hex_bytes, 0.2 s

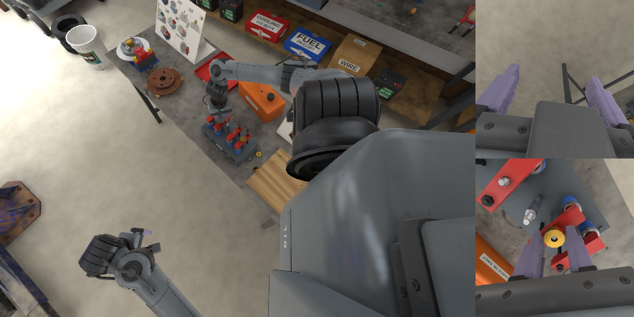R -77 846 546, 1 100 1, -96 1 -28, 32. L -301 717 -23, 0 100 0, 9 0 100, 94. Base. Head -85 68. Camera 1019, 0 93 38, 100 0 0

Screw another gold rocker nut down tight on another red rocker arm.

8058057FD7F480F286A9A800800800800800800000800800800800800
